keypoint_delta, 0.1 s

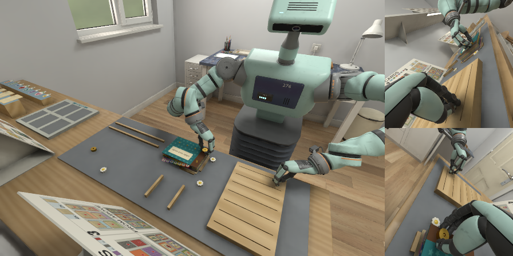R 55 472 519, 0 100 1, 65 1 -76, 14, tips 12 24 104, 20 51 106, 5 51 105. L 282 488 388, -41 91 -5, 91 41 8, 0, tips 12 -40 100, 21 -41 105, 3 -40 104. Base. Camera 1345, 1 58 81, 100 -2 0

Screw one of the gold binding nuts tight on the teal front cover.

R499501500518501491485500505t501508498i499495499m500495498 L499503500502501501502501501t496506502i501500499m500499501 B500500500
